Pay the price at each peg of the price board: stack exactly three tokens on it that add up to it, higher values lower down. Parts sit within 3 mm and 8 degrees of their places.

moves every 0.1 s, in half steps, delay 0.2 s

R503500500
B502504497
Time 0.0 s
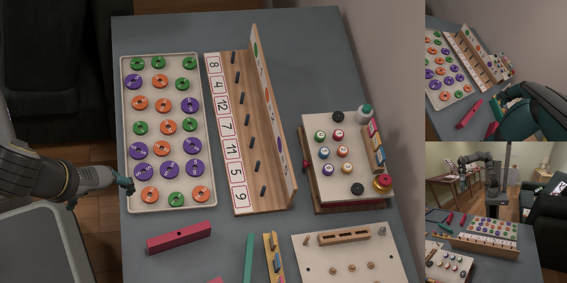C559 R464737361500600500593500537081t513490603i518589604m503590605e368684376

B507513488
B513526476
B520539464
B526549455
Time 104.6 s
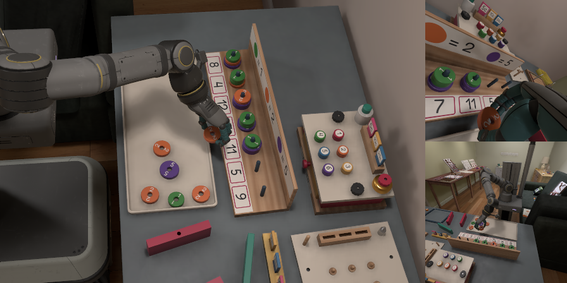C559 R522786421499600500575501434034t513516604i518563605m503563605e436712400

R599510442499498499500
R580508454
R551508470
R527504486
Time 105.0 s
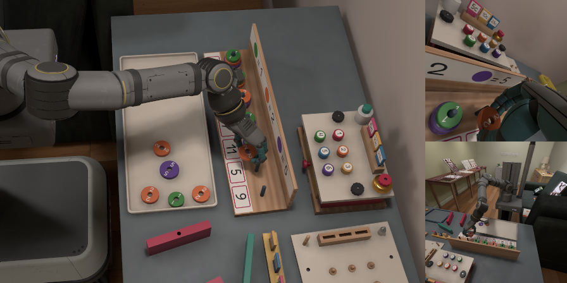C559 R538787411499600500576501435034t513516604i518563605m503563605e444721404

hold
hold
hold
R499512501i500493499m500496499
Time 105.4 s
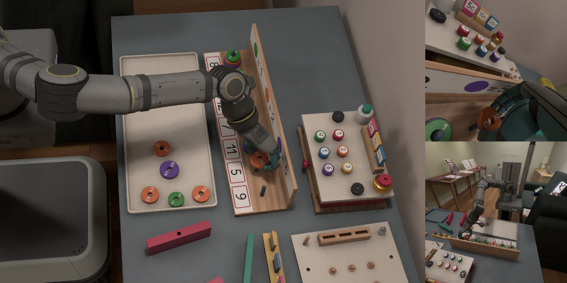C559 R542787410500600500576500435034t513516604i518563605m503563605e446723405

R499524501
R500540503
R501548501
R500550500
R500548500t500508499i500495499m500497499
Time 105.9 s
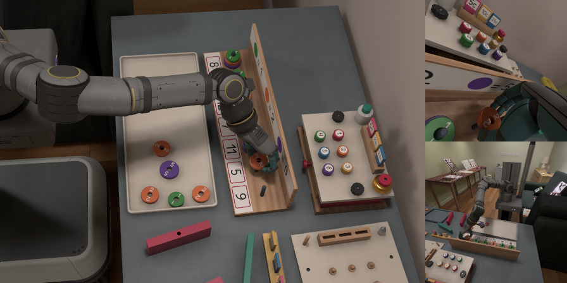C559 R542791410500600500576500435034t513516604i518562605m503563605e447725405

R500536500t500503500i500498500m500499500
R500524500t500499500i500501500m500501500
R500512500t500499500i500502500m500502500
Rt500498500i500502500m500502500
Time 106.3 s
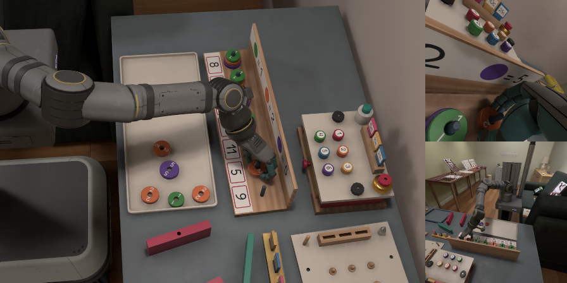C559 R542799410500600500576500435035t513515604i518563605m503563605e448729405

Rt500498500i500502500m500503500
Rt500496500i500505500m500506500
Ri500506500m500506500
Rt500497500i499506500m500505500
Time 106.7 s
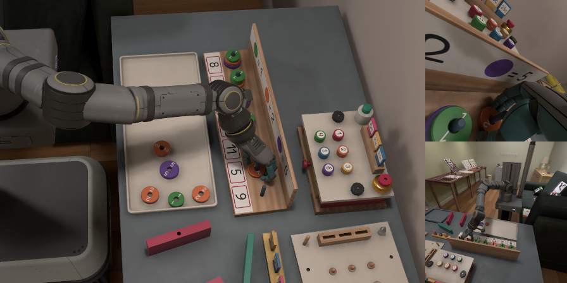C559 R542799410500600500576500435039t513513604i518565605m503565605e448729405

Ri499505500m500504500
R500486500
R499462499500498500500
R485436495500494500500i500499500m500499500
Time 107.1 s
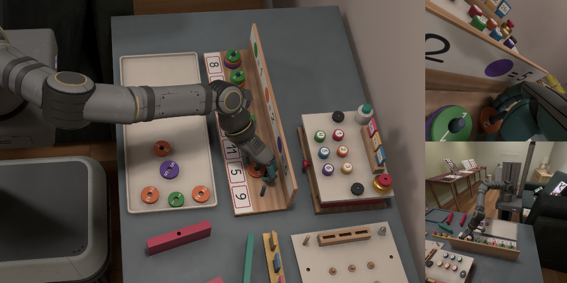C559 R542799410500600500576500435048t513510604i517571605m503571605e448729405

R465422489500490500500i500498500m500498500
R437428479500486500500
R413444471500482500500m500498500
R397468465498480504500
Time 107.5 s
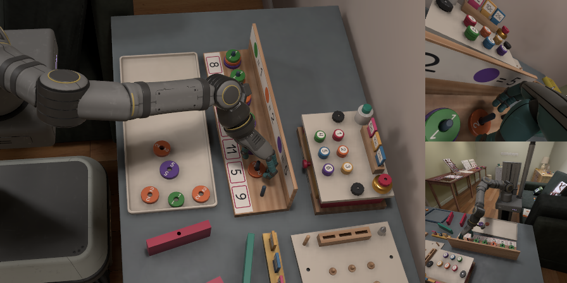C559 R539790409500600500578500438048t513510604i517570605m503570605e442722401

R385494464492478512500i501499500
R383522464485478519500
R387542466482478522500i500499500
R401556469479480522500
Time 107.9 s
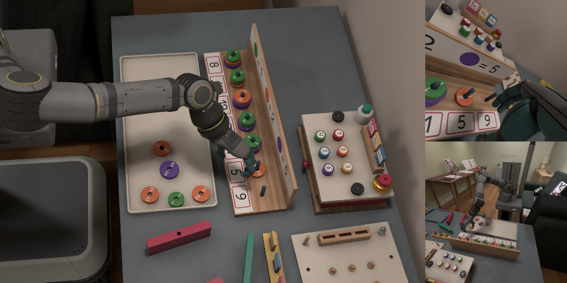C559 R520786403496600496585501448047t513510604i518569605m503569605e427714393

R419558474479482522500
R444548484481488518500
R466530490
hold
